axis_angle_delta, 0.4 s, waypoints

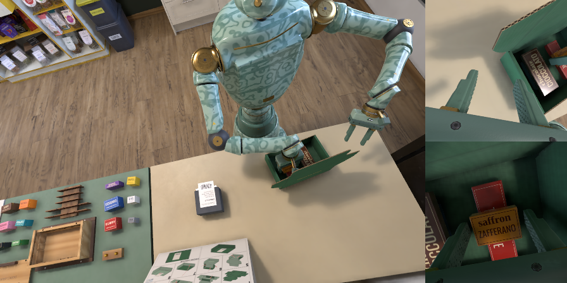R 474 -48 34, 17 -1 -99, 0 -100 0, 74. L 502 208 176, 41 -42 -81, -64 -77 7, 50. Base. Camera 691 -310 1061, -43 -3 -90, 33 93 -19

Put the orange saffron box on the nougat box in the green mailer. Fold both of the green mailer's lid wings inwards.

right position: -0.2 0.0 1.7; rotation: -0.07 -1.00 -0.04 0.1
left position: 0.0 0.1 0.0; rotation: 0.72 0.44 0.54 0.1
base: 0.0 0.0 0.0
